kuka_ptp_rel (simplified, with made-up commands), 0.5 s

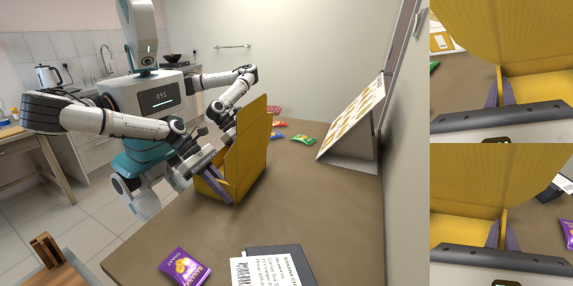R joints 112 34 -123 120 -136 60 99, 561 -123 26, 73 7 -68, 10 -99 0, 14. L joints 99 29 -108 119 -136 82 105, 539 104 21, 72 7 -69, 10 -99 1, 9. Torso joints 218. Camera 849 -502 451, -58 67 -45, 78 63 -7

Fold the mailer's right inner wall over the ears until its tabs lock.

R: PTP_REL {A1 -0.11, A2 0.11, A3 -0.03, A4 -0.36, A5 -0.02, A6 -0.54, A7 -0.52}
R: GRIP(13.5)
L: GRIP(0.0)
